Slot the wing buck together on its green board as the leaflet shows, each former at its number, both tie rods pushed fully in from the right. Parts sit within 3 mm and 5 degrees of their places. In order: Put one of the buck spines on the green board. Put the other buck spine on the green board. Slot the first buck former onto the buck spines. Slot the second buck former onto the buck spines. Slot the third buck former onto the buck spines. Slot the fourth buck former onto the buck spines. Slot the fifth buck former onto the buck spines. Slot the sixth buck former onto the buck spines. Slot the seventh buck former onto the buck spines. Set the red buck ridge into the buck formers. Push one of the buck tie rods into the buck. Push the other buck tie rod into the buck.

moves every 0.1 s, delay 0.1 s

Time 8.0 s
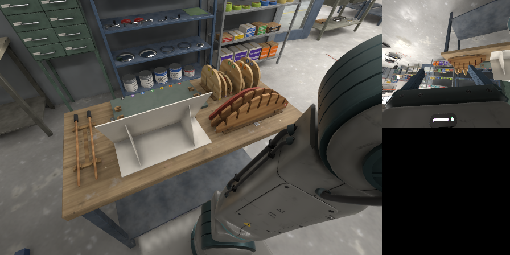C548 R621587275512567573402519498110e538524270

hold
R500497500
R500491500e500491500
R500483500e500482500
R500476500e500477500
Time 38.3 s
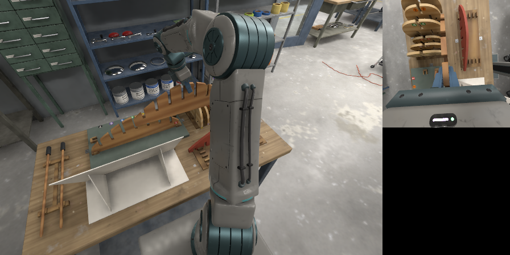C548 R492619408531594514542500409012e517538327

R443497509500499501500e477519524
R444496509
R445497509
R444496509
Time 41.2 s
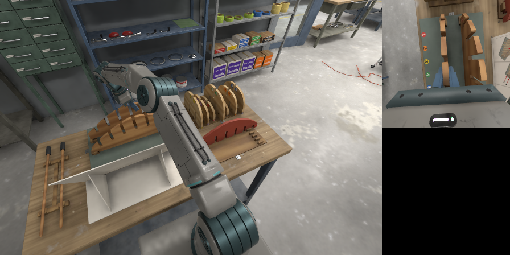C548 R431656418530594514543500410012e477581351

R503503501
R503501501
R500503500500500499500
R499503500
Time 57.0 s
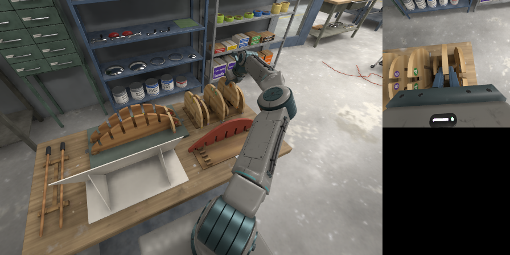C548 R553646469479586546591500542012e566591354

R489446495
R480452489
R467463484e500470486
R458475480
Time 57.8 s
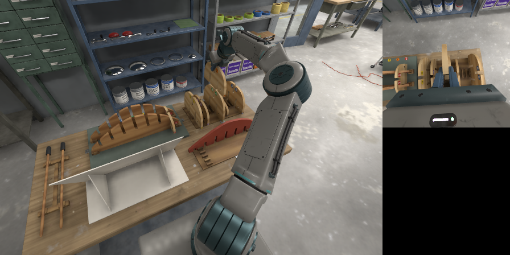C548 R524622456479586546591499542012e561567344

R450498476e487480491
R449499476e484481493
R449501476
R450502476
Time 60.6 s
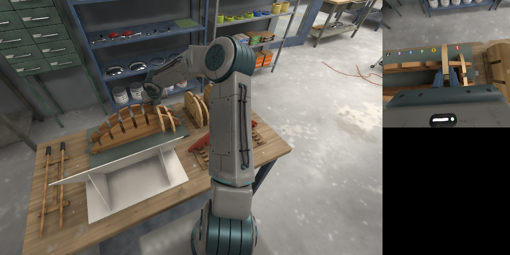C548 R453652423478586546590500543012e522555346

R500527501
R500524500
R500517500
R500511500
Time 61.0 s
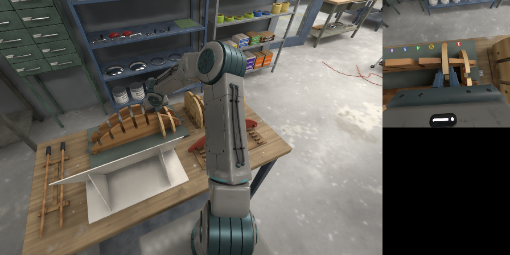C548 R453663423478586546590500543012e518558349

R500505500
hold
hold
R500502501500500500516
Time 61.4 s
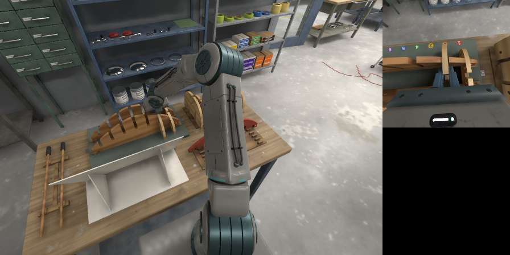C548 R453664423478586546590500543012e517558349

hold
hold
hold
R500493499
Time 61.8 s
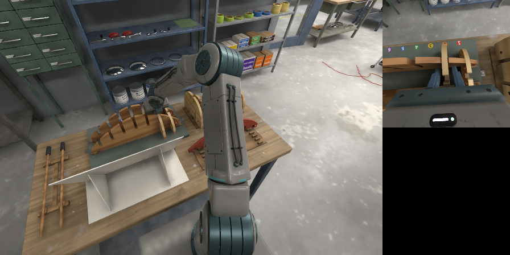C548 R453664423478586546590500543028e517559349

R500483500
R503470501e515491493
R509460504e522489491
R521463510498500499500e528493493
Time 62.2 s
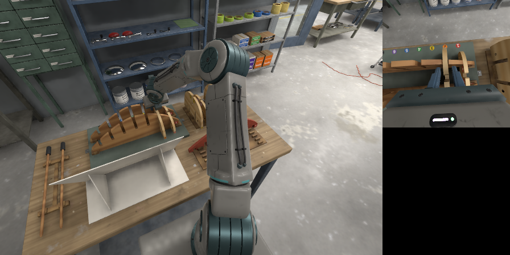C548 R454653423478586546590500543028e523555346

R536478517496500498500e533502499
R547492522495500498500e536511505
R551497524495500498500e536515506
R551498523495500498500
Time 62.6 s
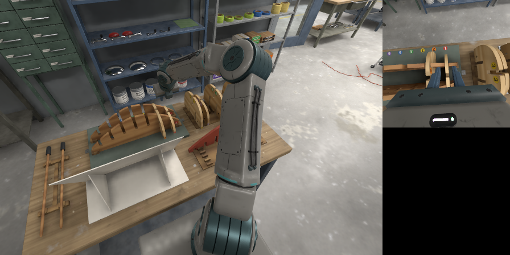C548 R471647432481589541590500543028e536558347

R550499523495500498500
R550501524495500498500
R550502523495500498500
R541504519496500498500e518520508
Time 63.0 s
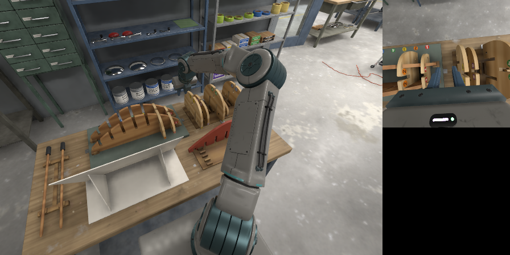C548 R493647442483593534590500543028e547565350

R528509513e512516507
R515510507499500499500
R506505503
hold
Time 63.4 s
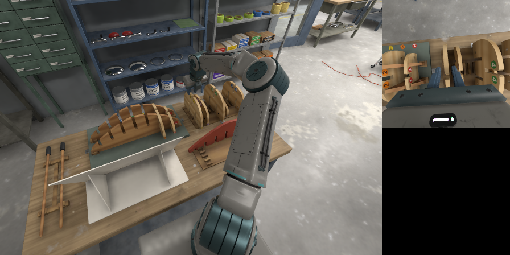C548 R501650445485594532590500543028e550570352

hold
R499510500
R499519500
R499523499
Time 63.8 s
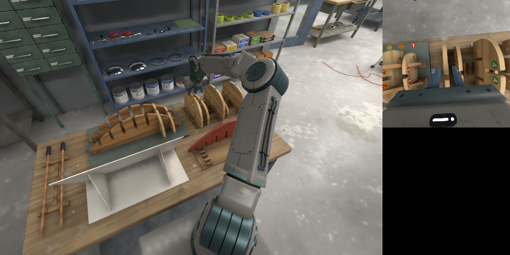C548 R501654445485594532590500543028e550572353

R500519500
R500516500
R500514500
R500509500
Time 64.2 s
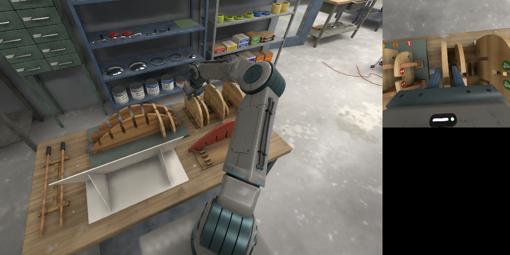C548 R500661445485593532590500543028e550574354

R500503499
hold
hold
R500500500500500500472
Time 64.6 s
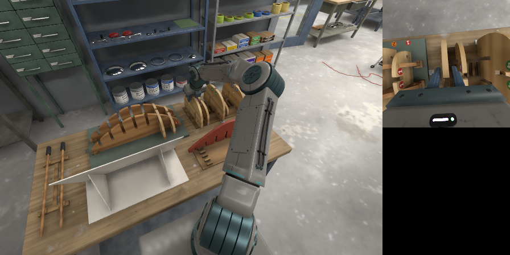C548 R500662445485593532590500543028e550574355

hold
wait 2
R500498500
R500491500
R500482500
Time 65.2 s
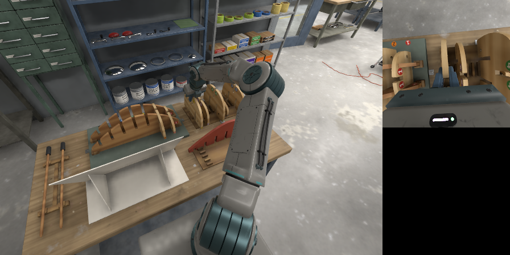C548 R500662445485594532590500543011e550574354

R500470500e502491494
R499462499
R494455497
R486454493
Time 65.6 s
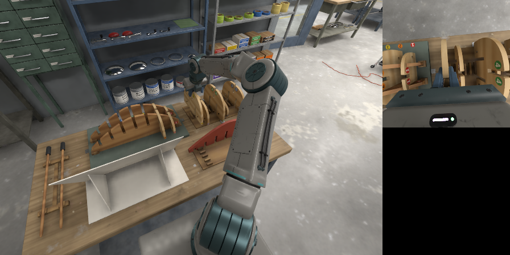C548 R500649445485594532590500543012e549568351

R473462488
R462472484e482483494
R456480481e480485496
R454482479e478486496
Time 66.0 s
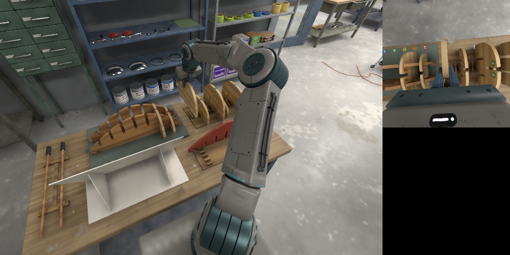C548 R488634440485593532590500543012e542561348

R454482479e476486495
R454483479e475488496
R454483479e475490496
R455483479e475491496
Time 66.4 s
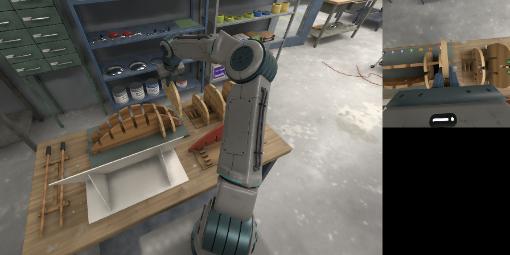C548 R469627431485594532590500543012e533555346

R455483478e474492496
R455484478e474492496
R456485477e474494496
R459488479e476496497
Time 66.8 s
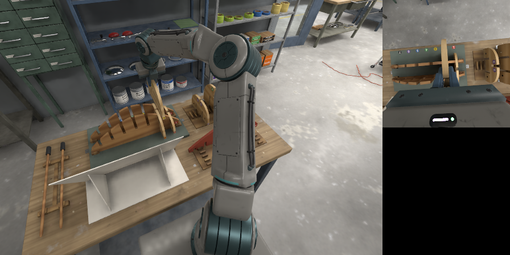C548 R450621422485594532590500543012e522552344

R471499485
R484510492
R495511497
hold
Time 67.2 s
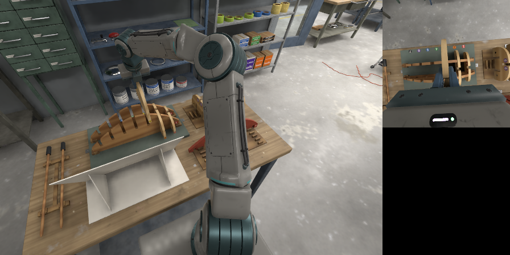C548 R439622416485594532590500543012e517553344

R500499499
hold
R500500500
R500507500
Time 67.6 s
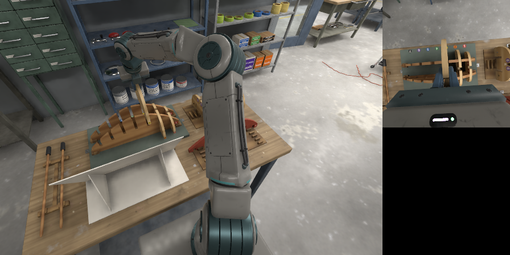C548 R439622416485594532590500543012e517553344

R500515500
R501523500
R501528500
R501530500
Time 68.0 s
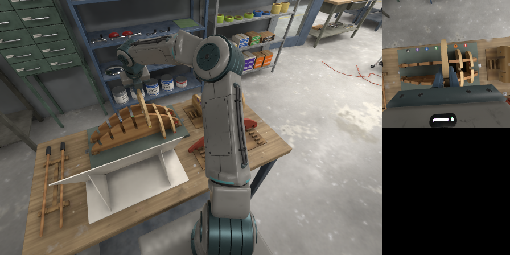C548 R439631417485593532590500543012e516554346

R500529500
R500523500e500509508
R500518499
R501516499
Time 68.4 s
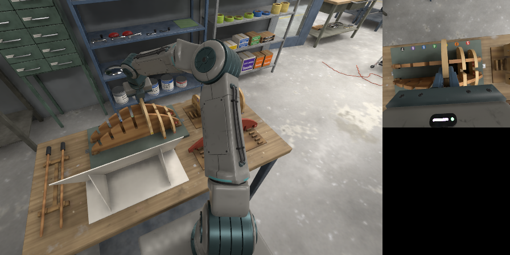C548 R439642416485593532590500543012e516558349

R500519499
R500524500
R500526500
R500525500
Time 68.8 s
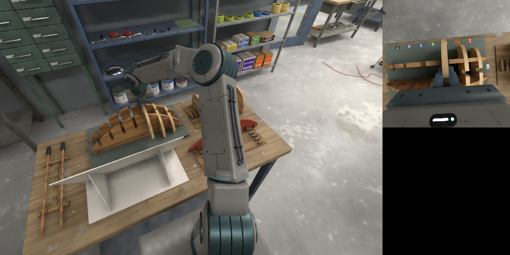C548 R439652416485594532590500543012e514561351

R500523500
R501517500
R500511500
hold
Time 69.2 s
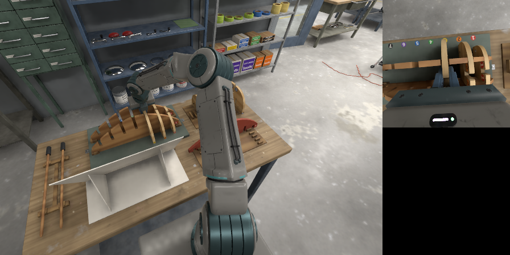C548 R439659416485594532590500543012e513564353

R500501500
hold
hold
R500501500499500500516
hold
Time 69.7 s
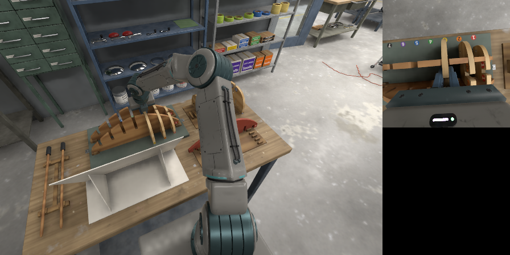C548 R439660416485594532590500543014e513564353

hold
hold
R501494500501500500500
R500483500e505494496
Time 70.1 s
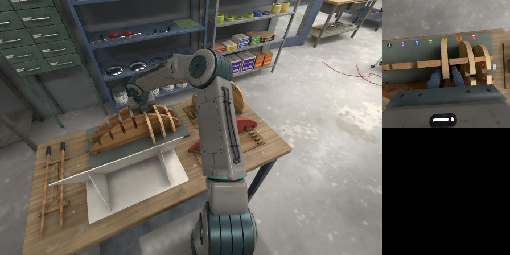C548 R439660416485594531590501543028e513564353

R503469501e509489493
R508457503e512485490
R521460509e518486490
R536477517e526494495
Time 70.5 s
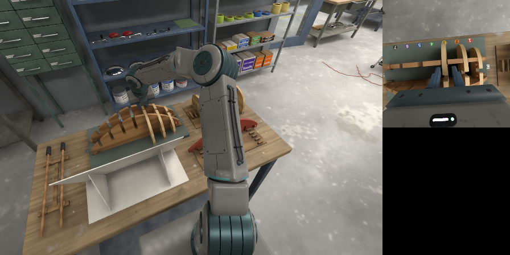C548 R441646417485593532590500543028e518558349

R548493523e531500499
R552500525e533503501
R553501524e532505501
R553502524e531507501
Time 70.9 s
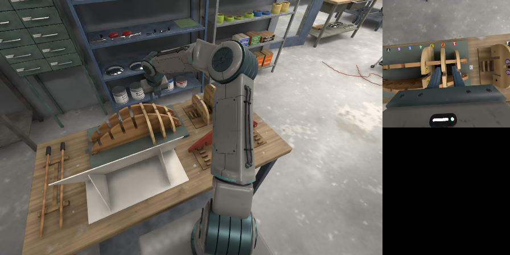C548 R461642427484593532590500543028e531559349

R552502524e530509501
R552501524e528511502
R552502524e527513502
R552501524e525513502
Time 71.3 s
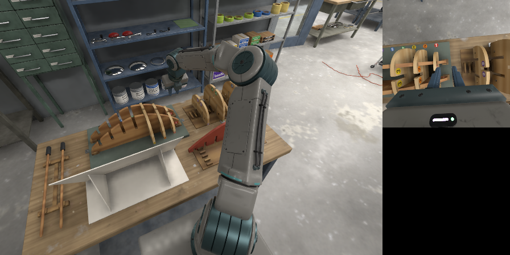C548 R483643437485593532590500543028e543563350

R552502524e524515503
R552502524e522517504
R552503524e520519505
R552503524e517520505
